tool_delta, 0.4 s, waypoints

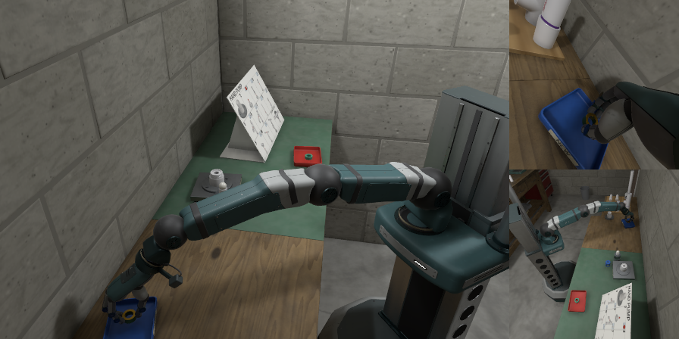R -291 768 618, -3 100 -1, -94 -4 -33, 23, tips 15 28 123, 22 65 124, 4 67 124. Base. Camera 1572, 0 52 85, 100 0 0

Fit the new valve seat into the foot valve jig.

R438472468500500510485t502525491i499484494m501490497 B500500500
